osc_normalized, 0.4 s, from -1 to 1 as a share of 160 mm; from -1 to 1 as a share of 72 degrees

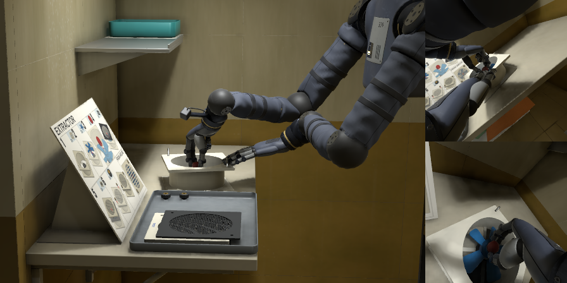R 567 -200 63, 0 0 -100, 44 -90 0, 24, tips 14 26 124, 24 66 125, 6 64 125, -10 43 56, -22 41 51. L 391 -156 37, 19 -17 -97, -93 30 -23, 30, tips 56 -104 74, 26 -143 97, 4 -153 102, -18 -145 97, -40 -123 85. Camera 709 1783 563, -9 -97 -21, -100 9 1

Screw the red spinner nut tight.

[0.003, -0.003, -0.002, -0.002, -0.004, 0.335, 0.22, 0.003, -0.034, 0.001, 0.000, 0.030, 0.000, 0.000, 0.049, 0.000, 0.001, -0.023, 0.035, 0.003, -0.020, 0.026, 0.001, 0.001, 0.000, 0.000, 0.000, 0.000, 0.69, 0.000, 0.000, 0.000, 0.000, 0.000, 0.000, -0.007, 0.002, 0.003, 0.000, 0.000, 0.000, 0.000, 0.000, 0.000]
